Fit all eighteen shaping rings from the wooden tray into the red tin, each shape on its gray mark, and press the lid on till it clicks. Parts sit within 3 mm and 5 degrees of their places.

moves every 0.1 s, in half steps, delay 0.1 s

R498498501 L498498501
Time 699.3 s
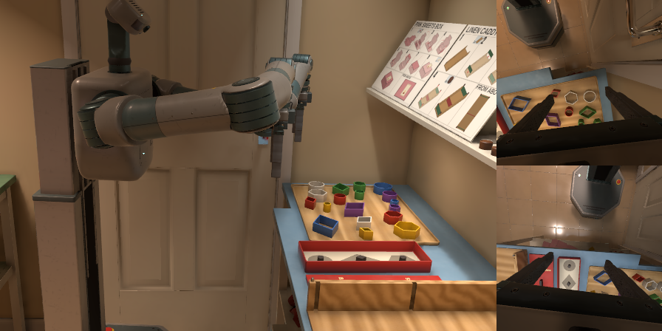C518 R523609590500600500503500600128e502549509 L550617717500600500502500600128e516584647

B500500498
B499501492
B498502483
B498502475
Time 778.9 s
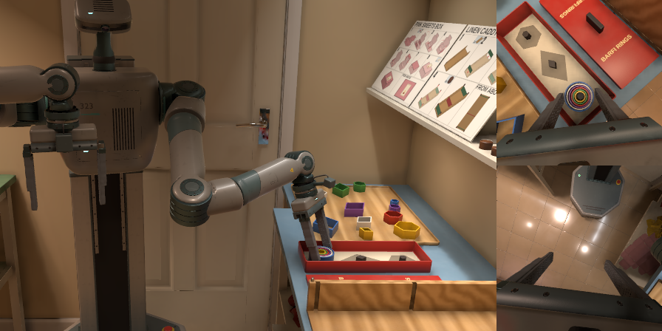C518 R406609512500600500595500532128e322549504 L559668580530594483450500414078e468617547

L516458518500494506500
L535472537501488510500
L557490559504480513500
L576496576506474517500
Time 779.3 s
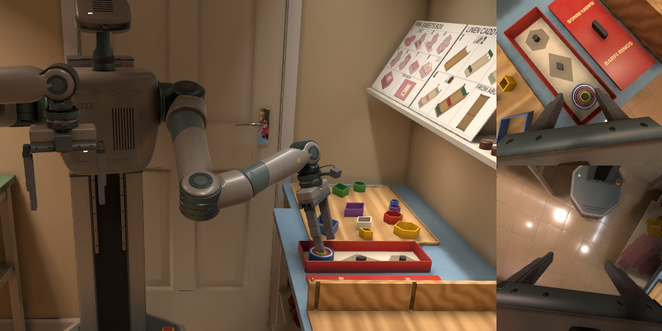C518 R405609512500600500595500532128e322549504 L562662584527595485453499412078e474613547

L586500587506470519500
L589500591507470521464
L589498591507470521500
L589498591507468521500
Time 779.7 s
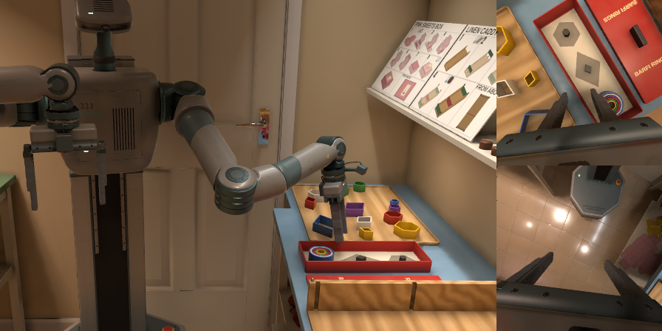C518 R406609512500600500595500532128e322549504 L577662598517598492469498405044e496610552

L588502593506468519500
L586504589506468519500
L578504582506472517500
L564500567504476513500
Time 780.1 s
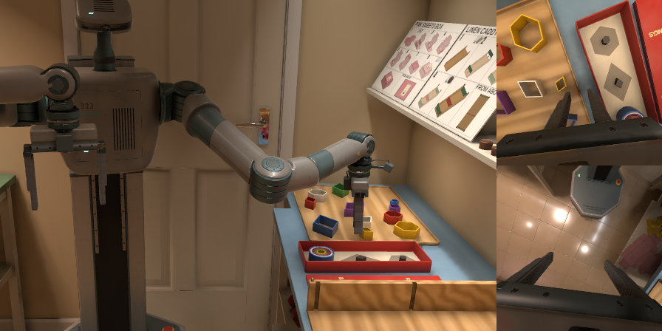C518 R406609512500600500595500532128e321549504 L592663613506600498487499401042e517607564

L543498547503484508500
L524496528501490504500
L511496513
hold
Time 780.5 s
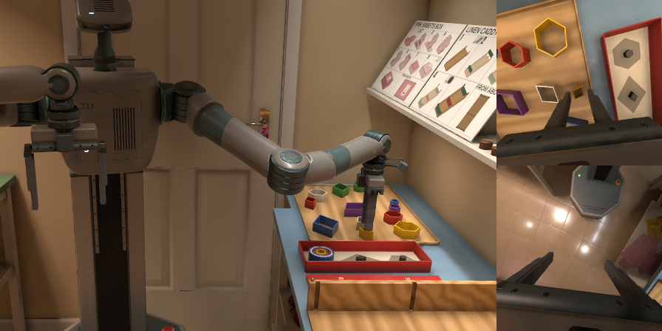C518 R406609512500600500595500532128e321549504 L599663620500600500497500400042e529604573

hold
hold
L497502503
L497510503
L497524503
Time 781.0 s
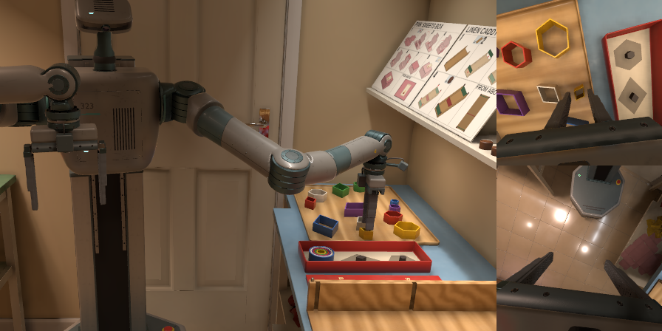C518 R406609512500600500595500532128e322549504 L600663621500600500497500400042e530604574

L499536503
L498534501
L498526501
hold
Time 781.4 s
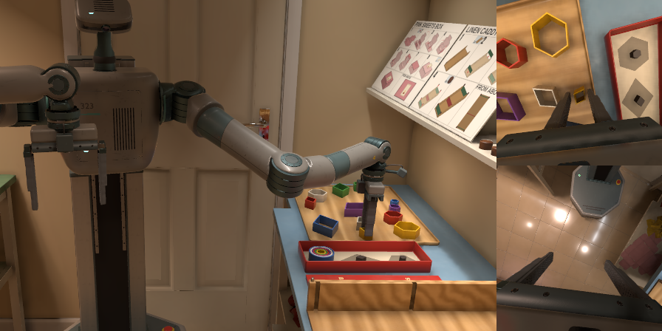C518 R406609512500600500595500532128e322549504 L600669621500600500497500400042e529607575

hold
hold
L498498501500500500478
hold
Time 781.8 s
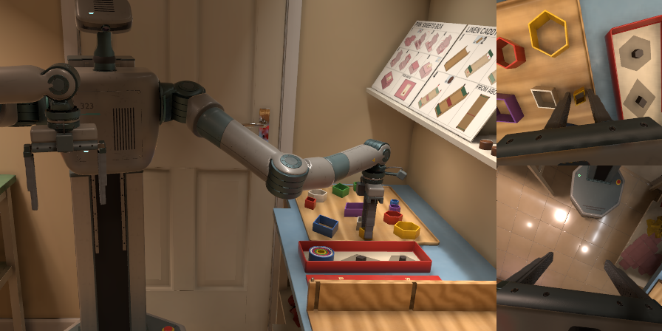C518 R406609512500600500595500532128e322549504 L600670621500600500497500400040e529608575

hold
hold
L496498501500500500492
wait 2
L498486501
L498472501
L498452501
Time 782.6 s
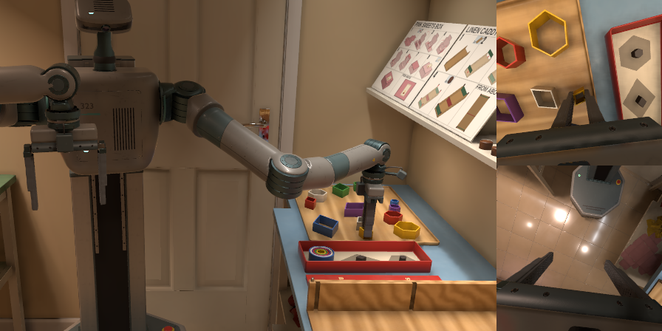C518 R406609512500600500595500532128e322549504 L600670621500600500497500400026e529608575

L497440499500498500500
L493446485500490500500
L488462470500482500500
L481480447500472500500
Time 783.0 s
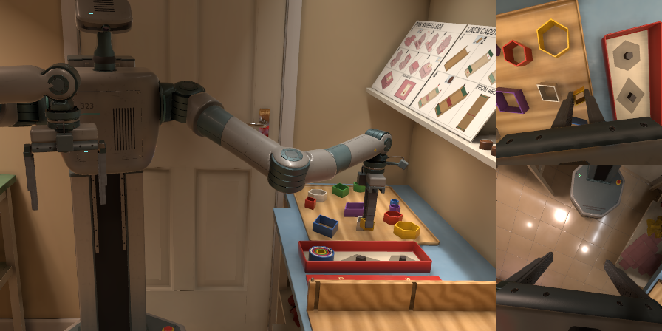C518 R406609512500600500595500532128e322549504 L599661620500600500500500400026e530603573

L476492432500464500500
L474496420500460500500
L470498417500458500500
L472498415500456500500
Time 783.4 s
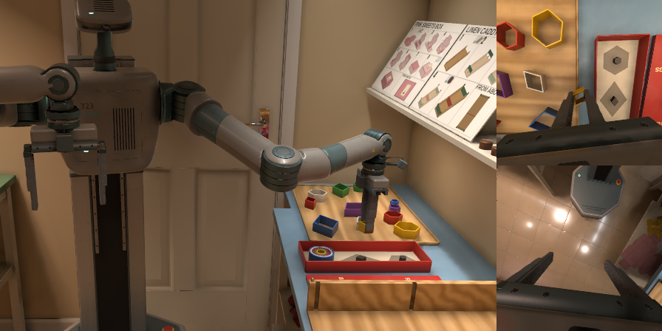C518 R406609512500600500595500532128e322549504 L596660608500600500521500402026e524600567

L472496415500456500500e448492458
L472498416500456500500
L471500419500458500500
L474502427500462500500
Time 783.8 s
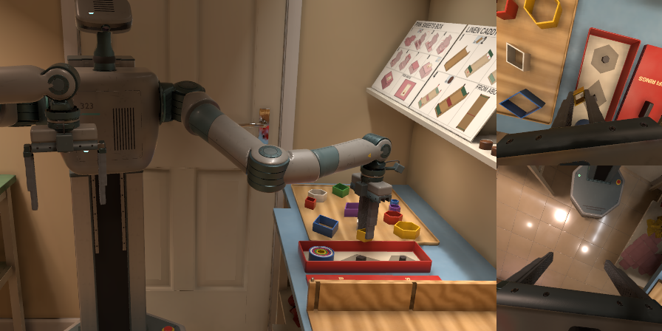C518 R406609512500600500595500532128e322549504 L591660594500600500545500411026e515598559

L477502438500466500500
L484502457499476498500
L490500476497486499500
L494498489
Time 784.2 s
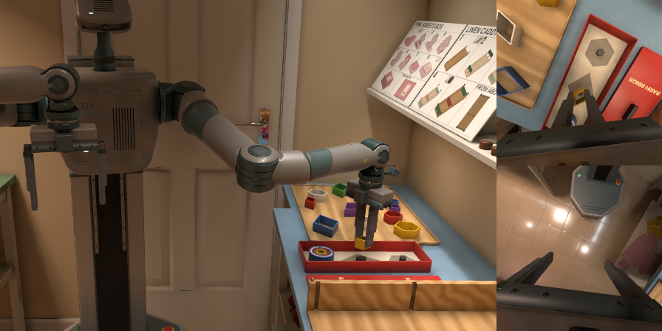C518 R406609512500600500595500532128e322549504 L588661584500600501561500421026e509596555

hold
hold
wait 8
L499502503500498500500
L499508503
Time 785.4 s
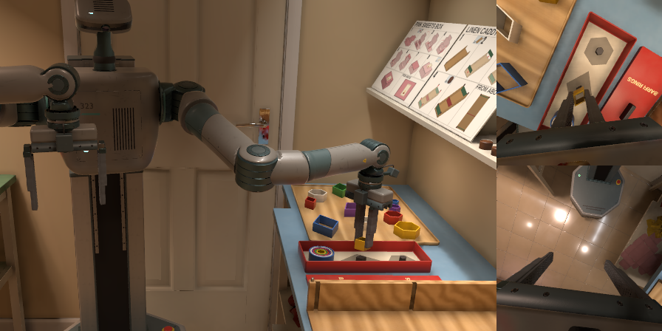C518 R406609512500600500595500532128e322549504 L588661582500600500562500421026e508596554

L499518503
L499526503500498500500
L498534501
L498538501
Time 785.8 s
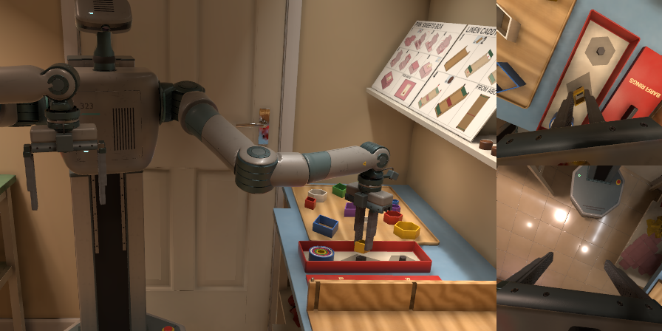C518 R406609512500600500595500532128e322549504 L588664583500600500563500422026e508598554

L498534501
L498526501
L498514501
hold
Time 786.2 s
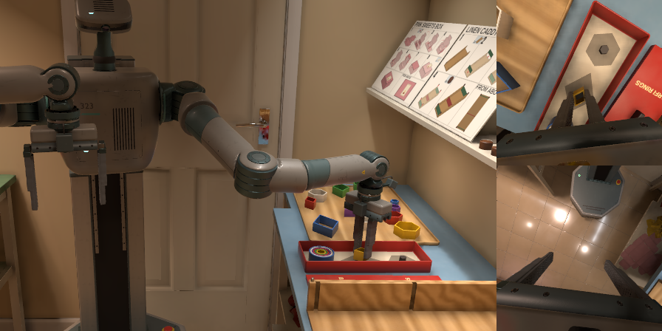C518 R406609512500600500595500532128e322549504 L588670583500600500563500422026e508601555

hold
hold
L499500503500500500510
L499500503500500500507
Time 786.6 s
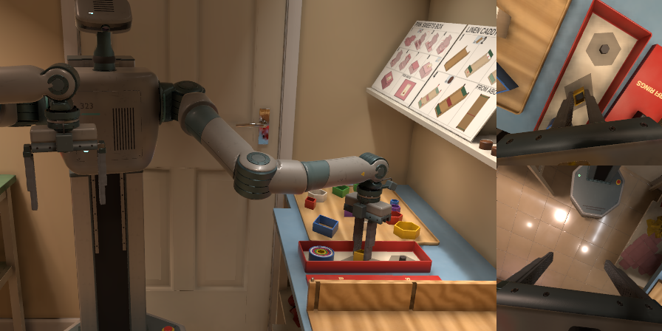C518 R406609512500600500595500532128e322549504 L588671583500600500563500422026e508601555

hold
hold
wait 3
L498482501
L498468501
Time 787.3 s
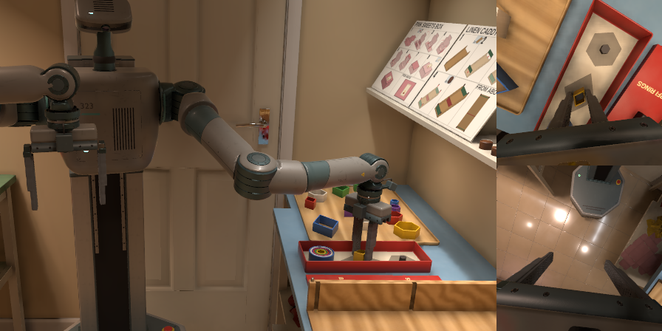C518 R406609512500600500595500532128e322549504 L588671583500600500563500422033e508601555

L497454503
L496450512500498500500
L489460537500494500500
L483476569500490500500
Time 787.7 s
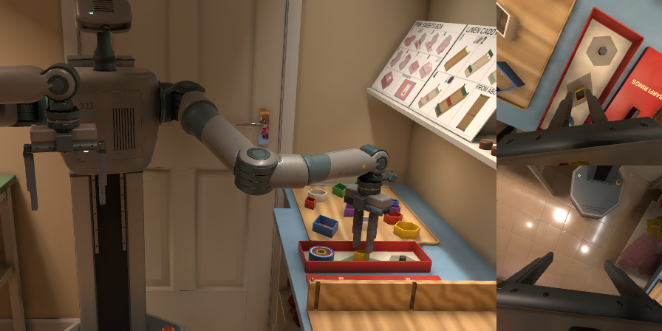C518 R406609512500600500595500532128e322549504 L588664584500600500564500423033e508598555

L474490601500486500500
L469496622500482500500
L464496634501480502500
L464496638503478501518e538522532
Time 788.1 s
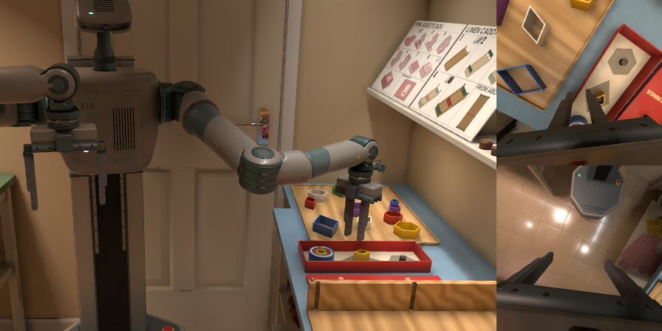C518 R406609512500600500595500532128e322549504 L584662600501600500570499429033e510598556

L464496640503478501500e544524538
L464498640502478499500
L464496640500478500500
L464496638501478502500
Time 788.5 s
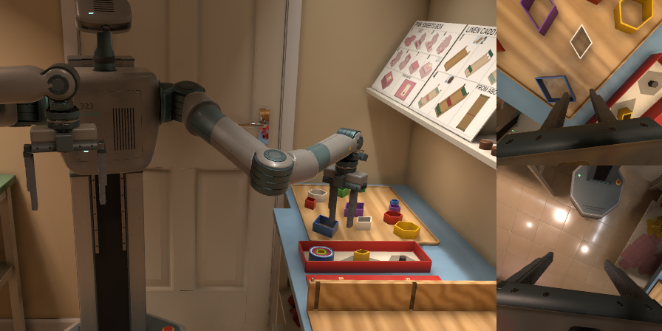C518 R406609512500600500595500532128e322549504 L578662624501600500579500438051e518601562

L464496638501478502500
L464496640501480502500e567496562
L464498640502480499500e574476570
L464496640502478499500e572482577
